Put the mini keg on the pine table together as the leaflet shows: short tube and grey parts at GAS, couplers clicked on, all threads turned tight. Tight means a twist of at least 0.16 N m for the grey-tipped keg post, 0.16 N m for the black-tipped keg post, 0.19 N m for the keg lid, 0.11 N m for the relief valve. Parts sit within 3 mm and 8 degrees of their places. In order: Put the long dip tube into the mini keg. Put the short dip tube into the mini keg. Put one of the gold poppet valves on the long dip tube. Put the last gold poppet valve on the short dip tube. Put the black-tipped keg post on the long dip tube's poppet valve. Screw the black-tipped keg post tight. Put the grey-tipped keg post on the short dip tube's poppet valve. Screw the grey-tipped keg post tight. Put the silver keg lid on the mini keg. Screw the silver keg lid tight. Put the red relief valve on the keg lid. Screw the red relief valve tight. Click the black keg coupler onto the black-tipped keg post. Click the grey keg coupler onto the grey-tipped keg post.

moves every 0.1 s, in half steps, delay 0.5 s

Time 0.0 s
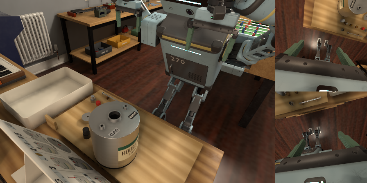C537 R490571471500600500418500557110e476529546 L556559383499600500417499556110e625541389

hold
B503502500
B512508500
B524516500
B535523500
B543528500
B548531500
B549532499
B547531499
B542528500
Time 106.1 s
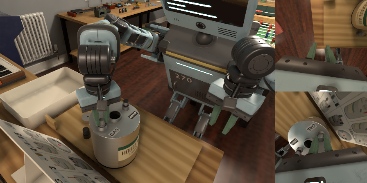C537 R476605345500600500412500452018e478557422 L561592334499600499436500576030e637557331

R500478500
R497460505500496500500
R482468528501470502500
R463490552500442500540
R447504571500422500500
R441510579500414500500
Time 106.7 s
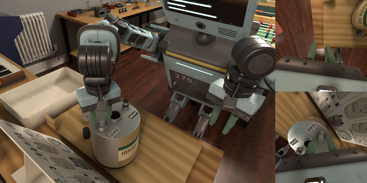C537 R475604345500600500412500452034e478556422 L561592334499600499436500576030e637557331

R445520580500412500500
R449534579502414499500
R455548574503418500500e453524574
R462558566501422502500
R473558554500418500500
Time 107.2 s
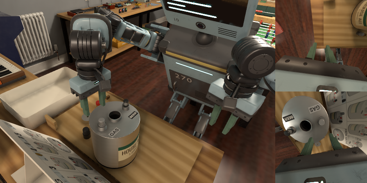C537 R465601359500600500449499414068e466555436 L561592334499600499436500576030e637557331

R478558545502412499500
R481558542500412500500
R482564544500410500500
R482568544500410500500e482534544
R484572543500410500500e485532541
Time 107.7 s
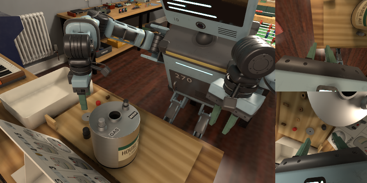C537 R454614378500600500524500403074e453563455 L561592334499600499436500576030e637557331

R485572538500416500500
R487566534500428500500
R491550526500448500500
R496530517500468500500
R498514507500486500500
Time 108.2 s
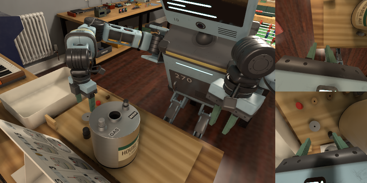C537 R450631390500600499588500452074e448573467 L561592334499600499436500576030e637557331

hold
hold
hold
hold
hold
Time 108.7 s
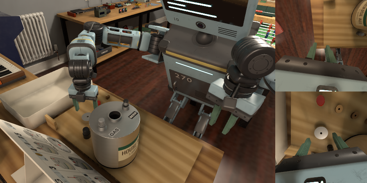C537 R448643396500600499600500492074e446579473 L561592334499600499436500576030e637556331

hold
R500516500
R502532499501498502500
R502540499
R500538500
R500534500
R500528500e499504496
R500516500
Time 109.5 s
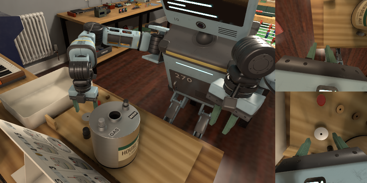C537 R448646396500600500600500493074e446580472 L561592334499600499436500576030e637556331

R500504500
hold
R500500500500500500460
R500500500500500500460
R500500500500500500460
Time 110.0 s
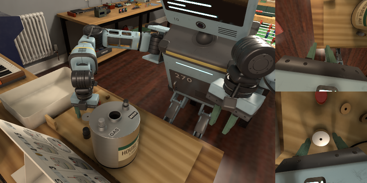C537 R448654396500600500600501493074e446583471 L561592334499600499436500576030e637556331

R500500500500500500490
R500500500500500500490
R500500500500500500490
hold
hold
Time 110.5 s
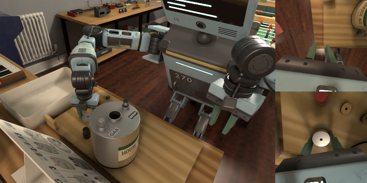C537 R448654396499600500600501493055e446583471 L561592334499600499436500576030e637556331

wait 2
R502478499500492500500
R506454495500478500500
R511430488500452500500
R519414482500428500500
R520404478500416500500e509460482
R523402478500410500500
R523406478503410500500
R522410476503410500500
R525418474500410500500
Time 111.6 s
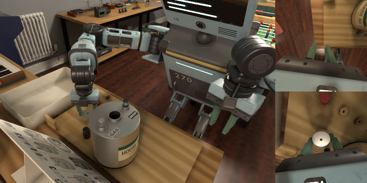C537 R449643394500600500598500518055e446578470 L561592334499600499436500576030e637556331

R530426470500410500500e516468466
R536432465501410502500e521464456
R540438458501410502500
R548448449500410500500
R555460441502412499500
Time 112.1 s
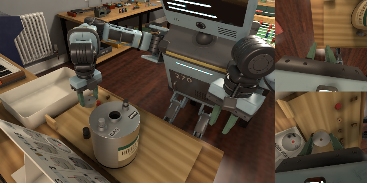C537 R455618387500600500553500585055e449569463 L561592334499600499436500576030e637557331

R564472433501410502500
R567484430500410500500e542490426
R564492436500414500500e543492433
R554494444500424500500
R539500459500448500500
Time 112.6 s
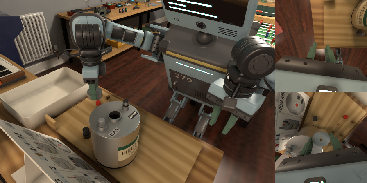C537 R466602376500600500473500596055e456563448 L561592334500600499436500576030e637556331

R523506475500474500500
R509504489500490500500
R503500497
R500500500
hold
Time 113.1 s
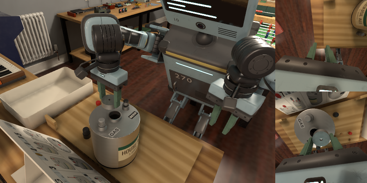C537 R482598359500600501414500551055e466562431 L561592334499600499436500576030e637557331

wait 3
R499512498500470500500
R499524498500438500500
R499532498500426500500
R500528500500432500500
R500524500500458500500
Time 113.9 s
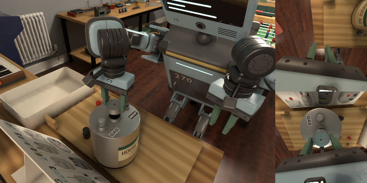C537 R485599357500600501410500545055e467562429 L561592334499600499436500576030e637557331

R500518500500492500500
R500512500500544500500e500494503
R500512500500588500500
R500512497498610501500
R497510497500614500500
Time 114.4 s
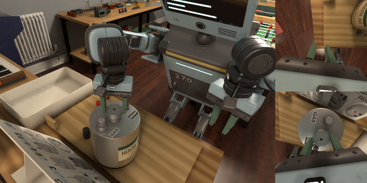C537 R484606357500600500400500494055e465567429 L561592334499600499436500576030e637557331

R499502498500614500500
R499502498500614500500e504484505
R499502498500614500500
R499502498500612500500
R499502498498614501500
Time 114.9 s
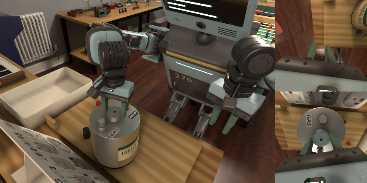C537 R484608357500600500414500551055e465566430 L561592334500600499436500576030e637557331

R499502498498614501500
R499502498498610501500e504484505
R499502498498610501500
R499502498498614501500
R499502498498614501500
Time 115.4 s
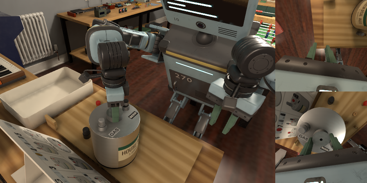C537 R484608357500600501501499600055e466563430 L561592334499600499436500576030e637556331

R500504500498612501500e505482506
R500504500498612501500
R499504498498612501500
R499504498500612503500
R500504500500612503500e511478501
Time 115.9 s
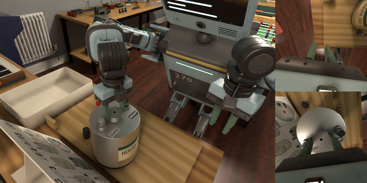C537 R484608357501600501587499550055e467559431 L561592334499600499436500576030e637556331

R500504500500612503500
R498504501501612502500
R498504501501610502500
R498504501501612502500e516476500
R498504501501612502500
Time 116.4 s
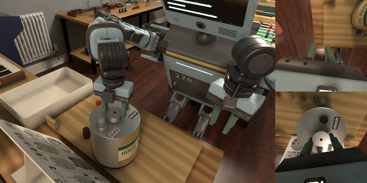C537 R485608357501600500587499451055e469555433 L561592334499600499436500576030e637557331

R498504501501612502500
R498504501501612502500
R498506501500612500500
R498506501500604500500
R498506501501566502500e516484497
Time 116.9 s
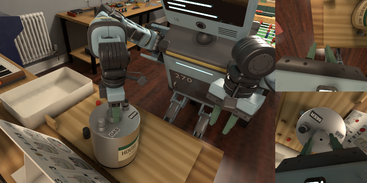C537 R485608357500600499503499400055e472549433 L561592334499600499436500576030e637556331

R498504501501524502500
hold
hold
R500500500500500500500
hold
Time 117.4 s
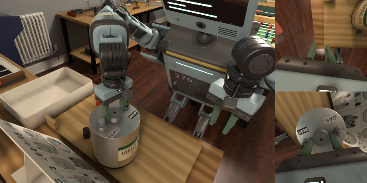C537 R485608356500600499419499442055e476544433 L561592334499600499436500576030e637556331

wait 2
R500500500500498500510
R500500500500498500507
R500500500500500500500
hold
R500502500500482500500e489514499
R500502500500436500500
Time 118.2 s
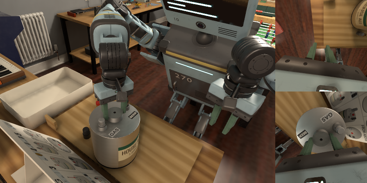C537 R485608356500600499416500446058e476544433 L561592334499600499436500576030e637556331

R498504501502400499500
R500502500500384500500
R500500500500382500500
R500498500500382500500
R500500500500382500500
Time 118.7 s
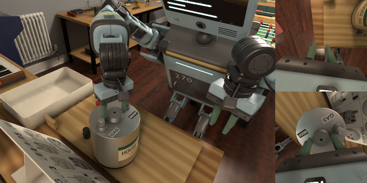C537 R485608356500600500429500430062e474546433 L561592334499600499436500576030e637557331

R500500500500382500500
R500500500500382500500
R500500500500384500500e493514498
R500500500501382502500
R502498499500382500500
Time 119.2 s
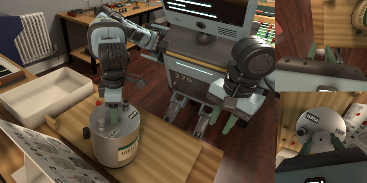C537 R484608357500600500528500404062e470553433 L561592334499600499436500576030e637557331

R502500499500384500500
R500500500500388500500e497508497
R500500500500390500500
R500498500500388500500e499504498
R498500501500386500500
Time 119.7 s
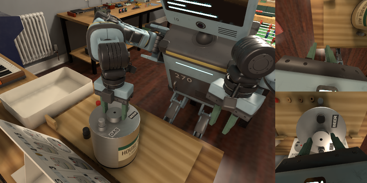C537 R485608357500600500598500480062e467558432 L561592334499600499436500576030e637556331

R500498500500384500500
R500500500501382502500
R500500500501382502500e499510496
R500500500500382500500
R500500500502382499500
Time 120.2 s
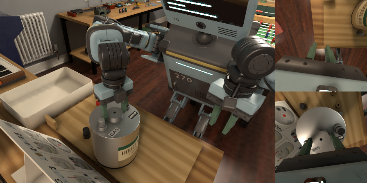C537 R485608357500600500567500574062e466561431 L561592334499600499436500576030e637556331

R499500498503382500500
R499500498501384502500e500504497
R500500500500382500500
R500498500500382500500
R500500500500392500460
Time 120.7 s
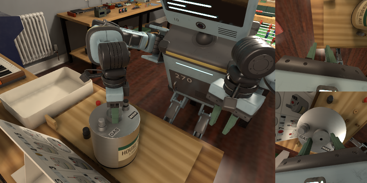C537 R484608357500600500464500593062e465565430 L561592334499600499436500576030e637557331

R500500500500436500460
R500500500500478500460
R500500500501496502490
R500500500500510500490
R500500500500554500490
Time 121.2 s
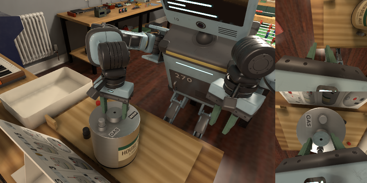C537 R484608357500600500401500515058e465567429 L561592334500600499436500576030e637556331

R500500500500598500500e503488503
R500500500500618500500
R501500502500622500500
R501502502500620500500
R501502502500620500500e504482505
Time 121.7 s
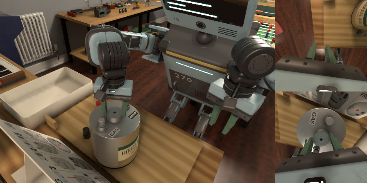C537 R484608356500600500402500521054e465568429 L561592334499600499436500576030e637556331

R503502500500620500500
R502502499500620500500
R502502499497620500500
R502502499497620500500
R502502499498620501500e505482506
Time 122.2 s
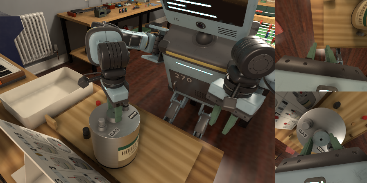C537 R484608357500600501475499597054e466564430 L561592334499600499436500576030e637556331

R503502497498622501500
R502502496498622501500
R500502497498620501500
R500502497498620501500e507480505
R500502497498622501500
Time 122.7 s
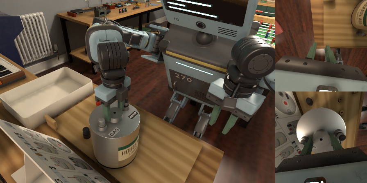C537 R484608357501600501576499566054e467560431 L561592334500600499436500576030e637557331

R500502497500622503500
R499502496500620503500
R497502497500620503500e513478502
R497504497500620503500
R499504498501620502500
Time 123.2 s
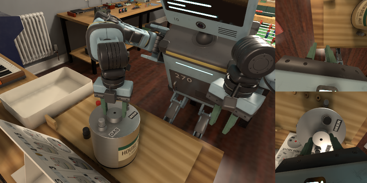C537 R485608357501600500592499461054e468556432 L561592334499600499436500576030e637556331

R497504500501622502500
R497504500501620502500e518474500
R497504500501620502500
R497504500501622502500
R498504501500610500500
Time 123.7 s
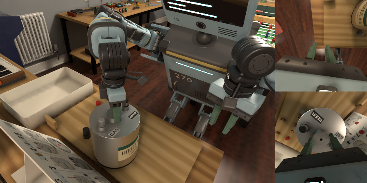C537 R485608357501600499505499400054e471551433 L561592334499600499436500576030e637557331

R498504501500568500500
hold
hold
R500500500500500500500
hold
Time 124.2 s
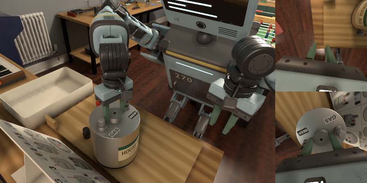C537 R485608356500600499414500448054e476545433 L561592334499600499436500576030e637556331

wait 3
R500500500500500500510
R500500500500500500508
hold
hold
R500500500501480502500
R498502501501440502500e479528500
